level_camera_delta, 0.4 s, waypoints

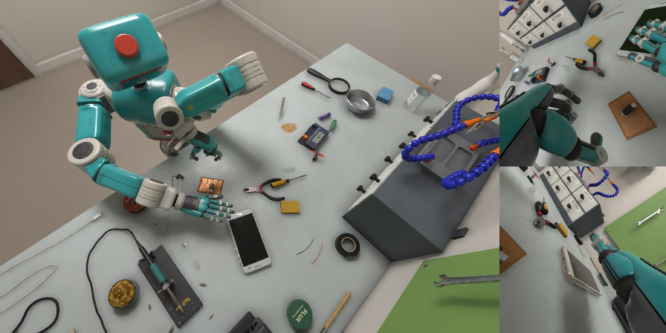R -70 599 194, 49 87 -10, 85 -50 -14, 18, tips 37 69 49, 17 94 65, 2 100 69, -12 95 65, -26 81 57. L -91 530 310, -7 98 -20, -99 -9 -6, 26, tips 10 -6 72, 10 -55 73, 4 -29 49, -7 -26 44, -14 -26 40. Camera 1384, 4 87 49, 100 -5 0

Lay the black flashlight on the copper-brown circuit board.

R480467521498508520501t501500500i500501499m501502498r500500500l500500499 L500501500500500500501t500500500i500500500m500500500r500500500l500500500
